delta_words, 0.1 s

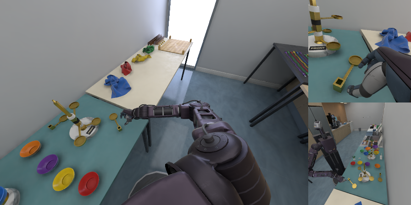R -199 576 343, -49 84 -23, -58 -12 80, 29, tips 13 10 104, 13 67 105, 5 36 62, -8 34 55, -18 32 50. Base. Head -36 49. Camera 659, 0 76 65, 100 0 0

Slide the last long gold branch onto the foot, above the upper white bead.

R down 2 away 1 tipaway 0 open 1t500499500i500501500m500500500r500500500l500500500 B500500500 E500500
